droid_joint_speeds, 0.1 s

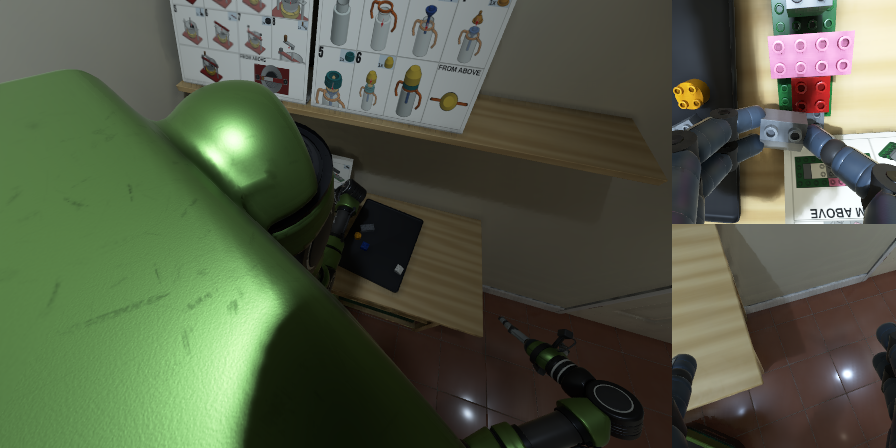R joints 12 6 98 49 -97 44, 598 -200 1054, 62 19 -76, 43 -89 13, 126, tips 0 -75 146, 12 74 147, -12 74 147. L joints 38 0 95 -38 -89 -99, 355 514 951, 2 -2 -100, -51 86 -3, 25, tips 0 21 144, 12 -22 146, -12 -22 146. Torso joints 815. Base. Head 58 59. Camera 69 58 1805, 27 43 -86, 85 -53 0

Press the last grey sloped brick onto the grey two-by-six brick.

[0.00, 0.00, 0.00, 0.00, 0.00, 0.00, 0.00, 0.000, 0.000, 0.000, 0.000, 0.000, 0.000, 0.000, 0.000, 0.000, 0.06, 0.08, -0.11, 0.04, -0.03, -0.03, 0.91, 0.000, 0.000, 0.000, 0.000, 0.000, 0.000, 0.000, 0.000, 0.000, 0.000, 0.000, 0.000, 0.00, 0.00, 0.00]
